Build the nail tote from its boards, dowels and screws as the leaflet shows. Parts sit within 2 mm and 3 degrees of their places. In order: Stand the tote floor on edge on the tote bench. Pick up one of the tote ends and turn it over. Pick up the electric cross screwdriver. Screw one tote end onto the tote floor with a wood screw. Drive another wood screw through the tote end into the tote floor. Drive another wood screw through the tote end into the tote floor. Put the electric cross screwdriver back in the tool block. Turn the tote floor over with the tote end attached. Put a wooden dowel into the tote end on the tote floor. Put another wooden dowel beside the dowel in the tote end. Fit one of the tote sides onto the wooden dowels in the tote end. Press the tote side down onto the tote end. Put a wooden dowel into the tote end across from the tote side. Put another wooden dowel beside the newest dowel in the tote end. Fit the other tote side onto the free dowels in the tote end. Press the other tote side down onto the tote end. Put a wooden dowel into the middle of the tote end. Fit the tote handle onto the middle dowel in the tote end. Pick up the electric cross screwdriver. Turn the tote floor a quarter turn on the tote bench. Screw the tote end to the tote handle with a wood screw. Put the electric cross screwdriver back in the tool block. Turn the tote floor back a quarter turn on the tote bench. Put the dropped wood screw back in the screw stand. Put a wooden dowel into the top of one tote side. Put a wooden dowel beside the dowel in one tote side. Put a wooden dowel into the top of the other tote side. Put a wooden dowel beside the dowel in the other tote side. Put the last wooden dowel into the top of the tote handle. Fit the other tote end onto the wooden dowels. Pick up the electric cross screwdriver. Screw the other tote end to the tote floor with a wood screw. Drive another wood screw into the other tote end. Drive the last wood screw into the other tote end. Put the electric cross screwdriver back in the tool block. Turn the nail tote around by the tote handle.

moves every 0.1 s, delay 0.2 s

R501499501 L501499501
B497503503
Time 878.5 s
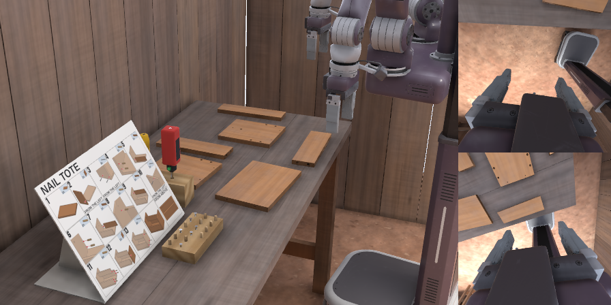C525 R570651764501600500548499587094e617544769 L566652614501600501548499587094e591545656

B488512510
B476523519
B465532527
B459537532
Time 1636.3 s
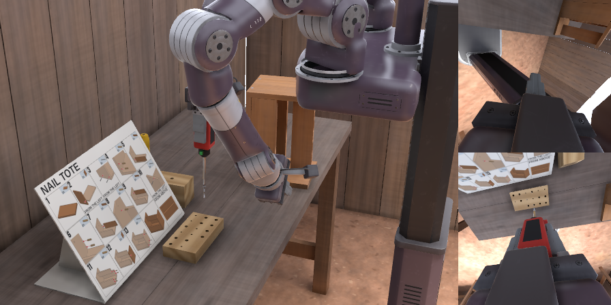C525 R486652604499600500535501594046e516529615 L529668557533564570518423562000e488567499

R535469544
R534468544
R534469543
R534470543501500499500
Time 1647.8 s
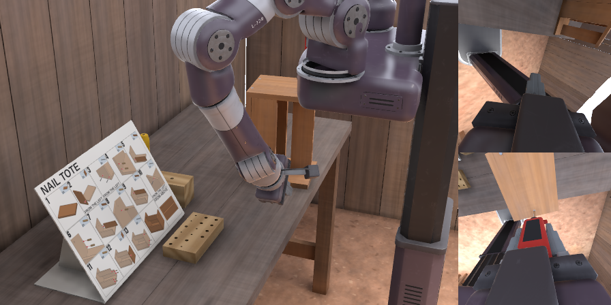C525 R556622691500600500534499594046e567501664 L530667557533564570518423561000e488567499

hold
hold
R500509500
hold
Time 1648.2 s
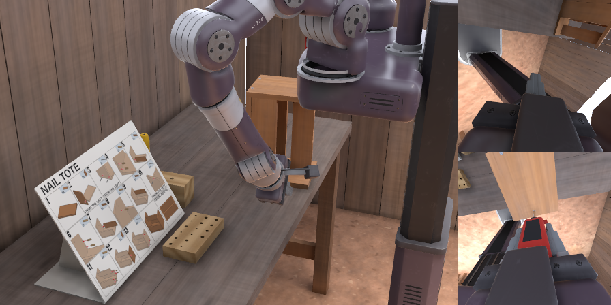C525 R556622691500600500533500594046e567501665 L530667557533564570518423561000e488567499

hold
hold
R501510500
hold
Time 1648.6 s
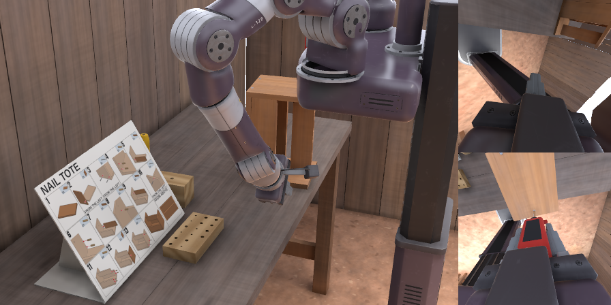C525 R556622691500600500533500594046e567501665 L530667557533564570518423561000e488567499

hold
hold
hold
hold
hold
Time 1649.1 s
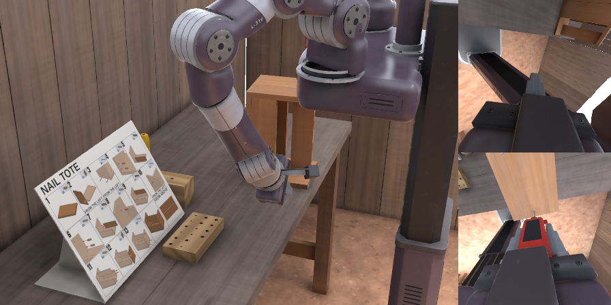C525 R556622691500600500533500594046e567501665 L530667557533564570518423561000e488567499

hold
hold
R501509501
hold
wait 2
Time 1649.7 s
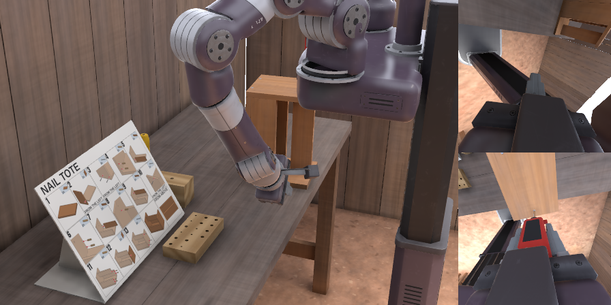C525 R556622691500600500534500594046e567501665 L530667557533564570518423561000e488567499

hold
hold
hold
hold
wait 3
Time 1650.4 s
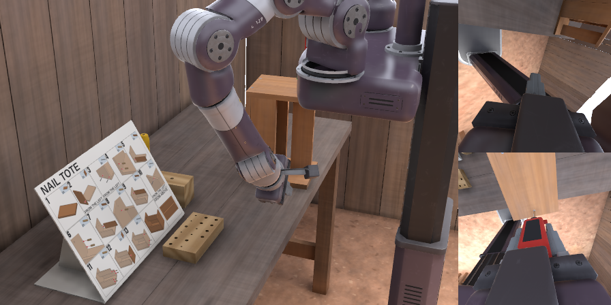C525 R556622691500600500533500594046e567501665 L530667557533564570518423561000e488567499

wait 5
R501507501
R500503500
R497494498
R492484495
